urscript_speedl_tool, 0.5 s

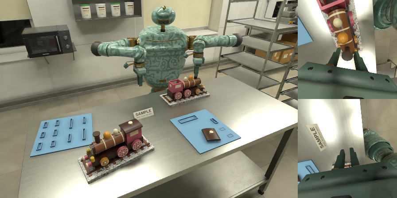R -68 569 1138, -1 100 0, -41 0 91, 16. L 322 545 1239, 1 100 0, 9 0 100, 42. Base. Camera 719, -1 52 85, 100 1 0

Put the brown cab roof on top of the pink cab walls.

speedl(in_tool([0.000, 0.000, 0.000, 0.00, 0.00, 0.00]), a=5) # right
rq_move(217) # right
speedl(in_tool([-0.007, -0.003, -0.033, 0.00, 0.00, 0.00]), a=5) # left
rq_move(158) # left
set_base([0.000, 0.000, 0.000])
